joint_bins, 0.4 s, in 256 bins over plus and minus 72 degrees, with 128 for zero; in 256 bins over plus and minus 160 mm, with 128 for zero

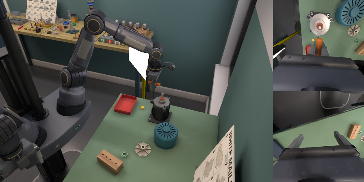R joints 2 -6 0 117 -21 70 5, 318 -289 1082, 0 0 -100, 0 100 0, 110. L joints -10 23 -42 88 -2 64 165, 444 416 1038, 0 0 -100, 22 -98 0, 15. Torso joints 546. Camera 841 -414 1751, -41 66 -63, 85 52 0

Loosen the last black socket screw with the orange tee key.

128 128 128 128 128 128 128 255 125 125 127 124 126 135 130 0 128
